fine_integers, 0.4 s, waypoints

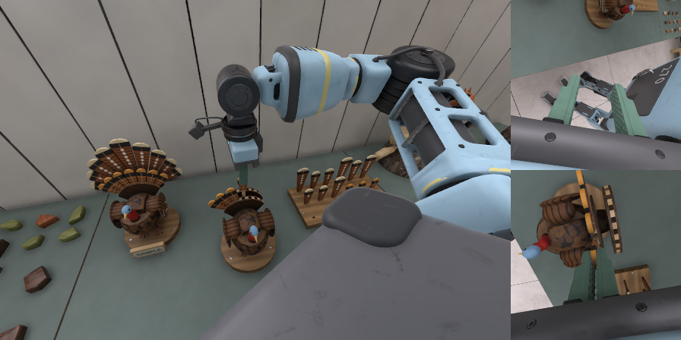R 428 -250 255, 0 0 -100, 91 -42 0, 5. L 329 257 410, 0 -70 -71, -72 -49 48, 37. Base. Head -40 42. Camera 145 -54 583, 57 -48 -66, -64 -77 0
42784,-24987,25479,-26415,-16977,67,467,32871,25711,40994,22035,-9407,3911,3746,0,0,0,-6973,7250

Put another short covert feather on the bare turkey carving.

42837,-24949,25023,-26409,-16977,37,28,32859,25691,41009,22035,-9405,3914,3746,2,6,0,-6970,7250
